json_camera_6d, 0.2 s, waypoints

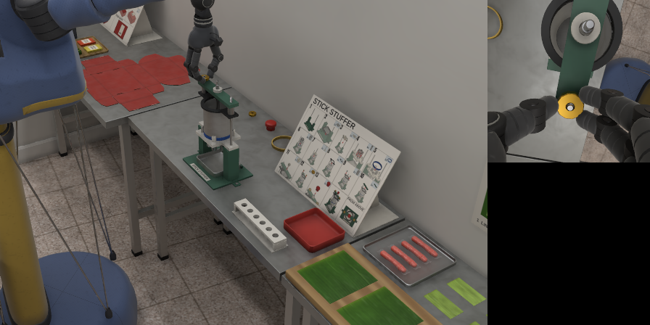R -130 -294 2245, -1 83 56, -76 35 -54, 21, tips 0 -23 176, 15 21 177, -15 20 178. Base. Camera 1330, 1 -83 -56
{"arm": {"position": [-0.130, -0.294, 2.245], "rotation": [0.645, 0.428, -0.633, -0.764, 0.355, -0.539], "gripper": 0.021, "thumb": [0.000, -0.023, 0.176], "index": [0.015, 0.021, 0.177], "middle": [-0.015, 0.020, 0.178]}, "base": [0.000, 0.000, 0.000]}

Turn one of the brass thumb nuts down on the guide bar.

{"arm": {"position": [-0.131, -0.294, 2.245], "rotation": [0.278, 0.535, -0.798, -0.960, 0.148, -0.236], "gripper": 0.006, "thumb": [0.000, -0.009, 0.171], "index": [0.015, 0.012, 0.174], "middle": [-0.015, 0.009, 0.174]}, "base": [0.000, 0.000, 0.000]}
